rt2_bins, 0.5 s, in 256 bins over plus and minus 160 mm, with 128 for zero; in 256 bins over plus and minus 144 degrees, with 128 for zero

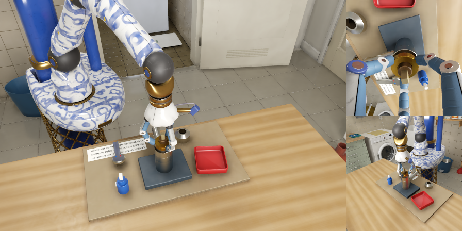R 560 84 147, 0 1 -100, 42 -91 -1, 41, tips 0 -27 145, 25 15 145, -25 14 145. Camera 1063 -245 781, -60 44 -67, 60 80 -1

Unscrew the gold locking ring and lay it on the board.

0 128 128 128 128 127 183 208 128 127 128 129 128 129 128 128 129
